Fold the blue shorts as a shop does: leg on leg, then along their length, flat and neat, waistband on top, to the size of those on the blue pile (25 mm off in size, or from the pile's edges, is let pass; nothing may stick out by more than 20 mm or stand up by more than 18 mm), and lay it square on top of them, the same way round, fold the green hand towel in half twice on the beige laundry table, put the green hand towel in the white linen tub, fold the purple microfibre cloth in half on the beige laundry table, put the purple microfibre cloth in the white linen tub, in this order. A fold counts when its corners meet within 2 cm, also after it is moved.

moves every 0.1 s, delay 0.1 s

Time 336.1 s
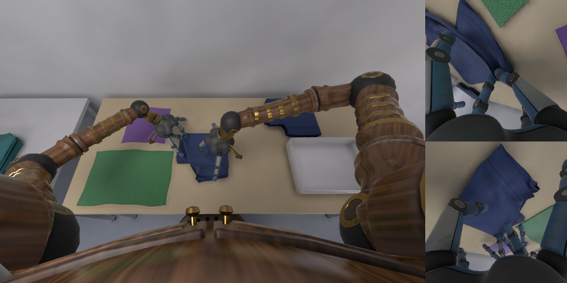C562 R500697339479598505402479499055t500463679i646500657m500537679r354500658e612593339 L459712371558581493419558494000t500508682i616500677m500489683r372500672e361626293

R473504472504500489500e438511519
R476505475504501490500e441510514
R480509478502501493500
R485513480501500496500
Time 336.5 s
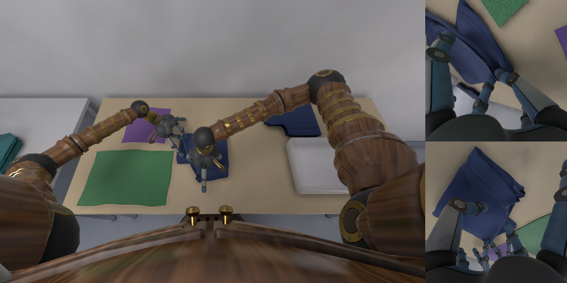C562 R489699328497599511400497499055t500463679i646500657m500537679r354500658e586599348 L459713371558581493419558494000t500508682i616500677m500489683r372500672e362626293

R489518483
R491520486
R495513491
hold
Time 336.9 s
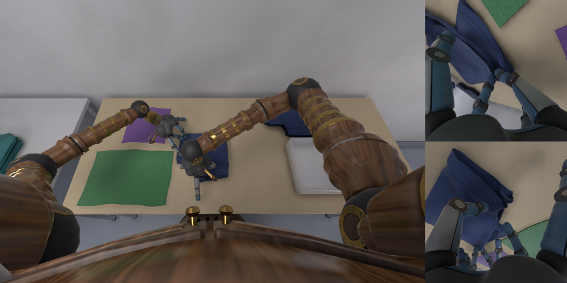C562 R482707321501599512400501500055t500463679i646500657m500537679r354500658e575606347 L459713371558581493419558494000t500508682i616500677m500489683r372500672e362626293

hold
hold
hold
hold
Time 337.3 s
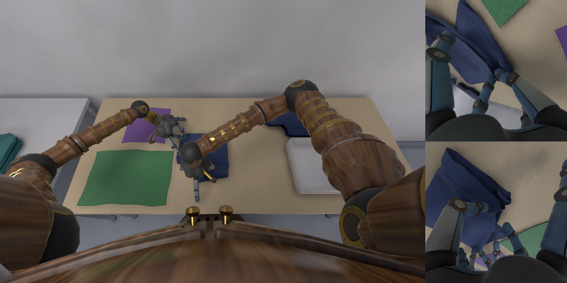C562 R482708320500599512400500500055t500463679i646500657m500537679r354500658e574607347 L459713371558581493419558494000t500508682i616500677m500489683r372500672e362626293

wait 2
R502503499t500501500m500499500
R502507499t500503500m500497500
R501508499t500503499i499500501m500495499r501500500
R501508500t500502500i501500500m500498500r500500499
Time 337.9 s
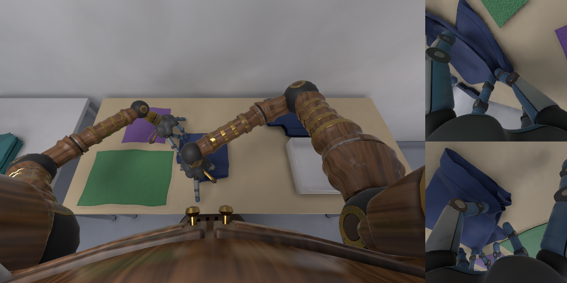C562 R482710320500599511400500499053t500464679i646500657m500536679r354500658e575608346 L459713371558581493419558494000t500508682i616500677m500489683r372500672e362626293

R502509500t500502499i500500501m500498499r499500499
R502509500t500505498i495500504m500493497r499500499e499502499
R501508499t500499500i499500500m501500500r496500496e499501500
R501507499t500502500i499500501m500496499r497500498
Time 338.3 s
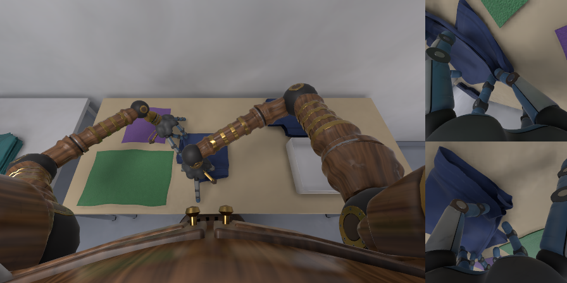C562 R482714320500599512400500499045t500468678i644500659m500532677r358500661e574610346 L459713371558581493419558494000t500508682i616500677m500489683r372500672e362626293

Rt500506498i495500504m500491497r501500500
Rt500511496i492500506m500485494r505500504
Rt500500502i503500497m500501503r496500496
R501500499t500496502i506500495m500505503r495500496
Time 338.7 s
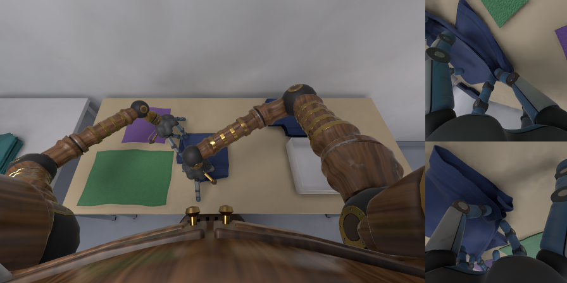C562 R483716320500599512400500499029t500474676i639500663m500523674r360500662e574610345 L459713371558581493419558494000t500508682i616500677m500489683r372500672e362626293

Rt500501500i501500500m500499500r501500500
Rt500499501i503500498m500504502r498500498
R501499499t500500501m500501502
Rt500498501m500502501
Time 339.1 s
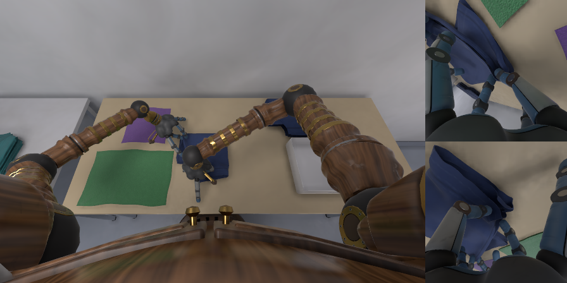C562 R483716320500599512400500499032t500473677i643500660m500525677r358500661e574610345 L459713371558581493419558494000t500508682i616500677m500489683r372500672e362626293

Rt500504498i499500501m500494497r501500501
Rt500499500i500500499m500499500r499500499
Rt500503499i499500501m500495498r502500502
Rt500507497i496500504m500490495r506500505
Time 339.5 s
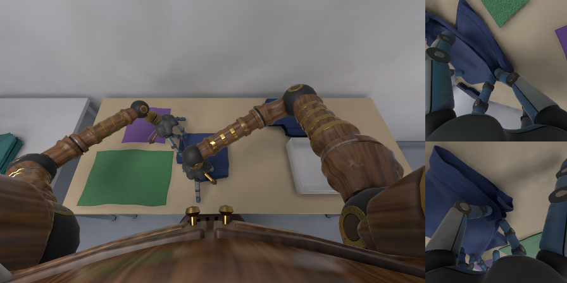C562 R483716320500599512400500499031t500473677i645500659m500524677r356500659e574610345 L459713371558581493419558494000t500508682i616500677m500489683r372500672e362626293

Rt500510496i493500506m500486493r508500506
Ri491500507r508500506
Rt500496504i506500495m500508506r493500495
Rt500494504i508500493m500509506r492500494
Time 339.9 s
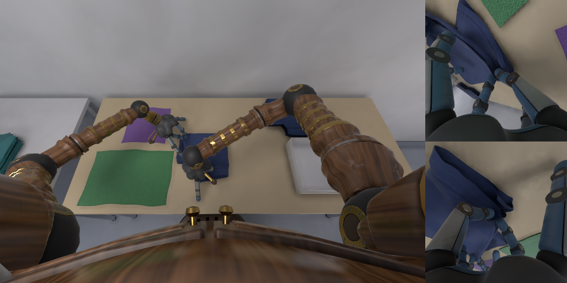C562 R483716320500599512400500499010t500482674i637500665m500512671r363500664e574610345 L459713371558581493419558494000t500508682i616500677m500489683r372500672e362626293

Rt500501500i503500497m500500501r501500500
Rt500509496i494500505m500488494r507500506
Rt500500502i503500497m500502503r496500496
Rt500495503i505500496m500506504
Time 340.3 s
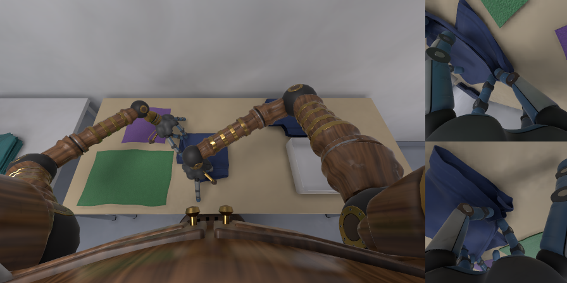C562 R483716320500599512400500499013t500482675i641500662m500514674r363500665e574610345 L459713371558581493419558494000t500508682i616500677m500489683r372500672e362626293

Rt500500501i502500499m500500501r494500495
Rt500500501i502500498m500503502r495500496
Rt500501501m500500502r495500495
Rt500499501m500501501
